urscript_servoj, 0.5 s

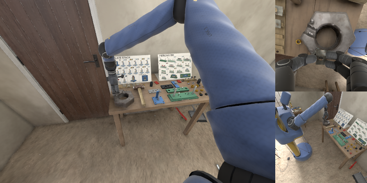R joints 122 12 -126 98 -58 27 -10, 775 10 889, -1 0 -100, -100 -6 1, 23, tips 0 -24 159, 15 22 160, -15 22 160. Torso joints 551. Base. Head -14 38. Camera 140 -24 1380, 76 -19 -62, -24 -97 0
servoj([2.1211, 0.2123, -2.2021, 1.7116, -1.0076, 0.4663, -0.1675])
rq_move(216)
set_thumb([0.000, -0.024, 0.159])
set_index([0.015, 0.022, 0.160])
set_middle([-0.015, 0.022, 0.160])
set_torso([0.551])
set_base([0.000, 0.000, 0.0000])
set_head([-0.2433, 0.6636])

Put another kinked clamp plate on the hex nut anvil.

servoj([2.1020, 0.2157, -2.1976, 1.8027, -0.9748, 0.4053, -0.2707])
rq_move(241)
set_thumb([0.000, -0.022, 0.157])
set_index([0.015, 0.020, 0.159])
set_middle([-0.015, 0.019, 0.159])
set_torso([0.553])
set_base([0.000, 0.000, 0.0001])
